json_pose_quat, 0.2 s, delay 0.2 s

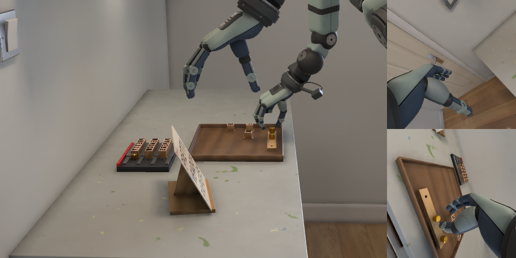R 297 -513 60, 3 -27 -96, 100 8 1, 29, tips 12 18 105, 20 61 105, 6 60 105, -8 34 55. L 520 212 329, 0 0 -100, -100 0 0, 81, tips 13 10 103, 18 -89 104, 3 -89 105, -11 -90 102. Base. Camera 642 1163 540, -8 -96 -28, -100 9 -4
{"right": {"position": [0.297, -0.513, 0.060], "rotation": [0.101, 0.674, 0.726, -0.089], "gripper": 0.029, "thumb": [0.012, 0.018, 0.105], "index": [0.020, 0.061, 0.105], "middle": [0.006, 0.060, 0.105], "ring": [-0.008, 0.034, 0.055]}, "left": {"position": [0.520, 0.212, 0.329], "rotation": [0.000, -0.707, 0.707, 0.001], "gripper": 0.081, "thumb": [0.013, 0.010, 0.103], "index": [0.018, -0.089, 0.104], "middle": [0.003, -0.089, 0.105], "ring": [-0.011, -0.090, 0.102]}, "base": [0.000, 0.000, 0.000]}

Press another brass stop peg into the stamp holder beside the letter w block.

{"right": {"position": [0.293, -0.514, 0.059], "rotation": [0.100, 0.674, 0.726, -0.092], "gripper": 0.030, "index": [0.019, 0.060, 0.105], "middle": [0.006, 0.061, 0.105]}, "left": {"rotation": [-0.001, -0.707, 0.707, 0.001]}}
